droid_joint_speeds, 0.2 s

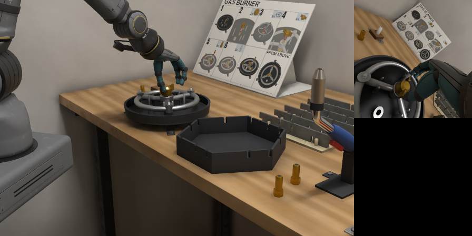R joints 75 12 42 124 -15 3 5, 445 -240 942, 12 -6 -99, 88 -46 14, 48, tips 7 10 104, 17 71 106, 3 70 105. Torso joints 524. Base. Camera -659 -649 1255, 89 32 -33, 33 -94 -2

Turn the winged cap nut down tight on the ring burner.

[-0.89, 0.04, -0.72, -0.13, -0.15, -0.02, 0.27, 0.33, 0.008, -0.007, 0.000, 0.000, 0.000, 0.000, 0.000, 0.000, 0.000, 0.000, 0.000, 0.000, 0.00]
